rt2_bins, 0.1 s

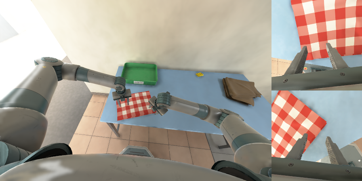R 464 -104 106, 24 7 -97, -68 -71 -21, 56. L 495 139 108, 1 0 -100, 32 -95 0, 58. Base. Head 5 52. Camera 130 7 779, 61 5 -79, 9 -100 0

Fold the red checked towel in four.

0 127 134 126 123 130 141 143 137 126 126 128 130 126 140 128 128 128 128 128
